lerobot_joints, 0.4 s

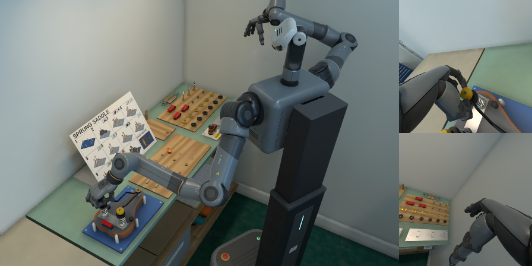R joints 60 87 -32 123 80 -85 53, 551 -254 500, 0 0 -100, 100 0 0, 96, tips 17 -13 122, 29 106 123, 6 107 125, -18 107 121. L joints -30 33 34 105 13 -74 61, 246 704 135, 2 -1 -100, -11 -99 1, 11, tips 16 -27 108, 26 -65 109, 6 -43 74, -13 -40 67. Torso joints 759. Base. Camera -789 953 1287, 65 -44 -62, -54 -84 3
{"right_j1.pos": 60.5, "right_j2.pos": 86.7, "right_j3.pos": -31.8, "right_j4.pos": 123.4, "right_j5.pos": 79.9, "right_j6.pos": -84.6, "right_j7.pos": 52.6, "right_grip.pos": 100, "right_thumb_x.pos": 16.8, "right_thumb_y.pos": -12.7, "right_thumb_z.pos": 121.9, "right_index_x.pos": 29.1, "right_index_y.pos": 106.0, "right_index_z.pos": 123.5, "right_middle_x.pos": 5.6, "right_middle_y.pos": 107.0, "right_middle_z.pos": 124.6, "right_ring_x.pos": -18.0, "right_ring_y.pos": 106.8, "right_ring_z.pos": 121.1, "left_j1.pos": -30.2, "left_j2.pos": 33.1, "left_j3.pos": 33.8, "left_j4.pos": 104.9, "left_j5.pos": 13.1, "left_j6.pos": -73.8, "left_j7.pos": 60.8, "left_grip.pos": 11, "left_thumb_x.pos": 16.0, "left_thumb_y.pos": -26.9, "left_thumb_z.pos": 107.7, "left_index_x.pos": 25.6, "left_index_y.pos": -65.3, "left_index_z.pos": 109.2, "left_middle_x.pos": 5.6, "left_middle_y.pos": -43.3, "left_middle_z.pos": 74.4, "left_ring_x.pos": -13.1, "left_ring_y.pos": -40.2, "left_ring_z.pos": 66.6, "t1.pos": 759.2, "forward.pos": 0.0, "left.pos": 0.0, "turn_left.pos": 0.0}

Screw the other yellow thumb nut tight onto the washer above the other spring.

{"right_j1.pos": 60.6, "right_j2.pos": 86.6, "right_j3.pos": -31.9, "right_j4.pos": 123.3, "right_j5.pos": 79.8, "right_j6.pos": -84.6, "right_j7.pos": 52.6, "right_grip.pos": 100, "right_thumb_x.pos": 16.8, "right_thumb_y.pos": -12.7, "right_thumb_z.pos": 121.9, "right_index_x.pos": 29.1, "right_index_y.pos": 105.9, "right_index_z.pos": 123.5, "right_middle_x.pos": 5.6, "right_middle_y.pos": 107.0, "right_middle_z.pos": 124.6, "right_ring_x.pos": -18.0, "right_ring_y.pos": 106.8, "right_ring_z.pos": 121.1, "left_j1.pos": -37.9, "left_j2.pos": 37.4, "left_j3.pos": 35.1, "left_j4.pos": 105.1, "left_j5.pos": 29.0, "left_j6.pos": -59.4, "left_j7.pos": 39.5, "left_grip.pos": 0, "left_thumb_x.pos": 18.6, "left_thumb_y.pos": -32.9, "left_thumb_z.pos": 104.7, "left_index_x.pos": 25.7, "left_index_y.pos": -61.0, "left_index_z.pos": 105.5, "left_middle_x.pos": 5.6, "left_middle_y.pos": -43.4, "left_middle_z.pos": 70.6, "left_ring_x.pos": -13.1, "left_ring_y.pos": -40.2, "left_ring_z.pos": 62.8, "t1.pos": 759.2, "forward.pos": 0.1, "left.pos": 0.0, "turn_left.pos": 0.0}
